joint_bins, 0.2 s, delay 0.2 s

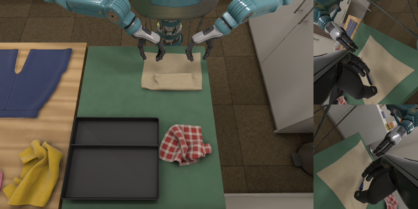R joints 21 48 -50 136 42 -58 -31, 323 -101 70, 33 1 -94, 1 100 1, 38, tips 15 20 124, 21 73 125, 4 73 125. L joints 12 39 -38 135 43 -67 -42, 325 95 70, 32 -1 -95, 2 100 -1, 38, tips 15 -20 124, 21 -73 125, 4 -73 125. Torso joints 288. Base. Camera 795 -90 699, -38 1 -93, 2 100 1

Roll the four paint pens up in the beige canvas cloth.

128 127 126 125 145 122 133 101 128 128 128 128 128 128 128 128 128 128 128 126 125 143 119 136 101 128 128 128 128 128 128 128 128 128 128 128 128 128
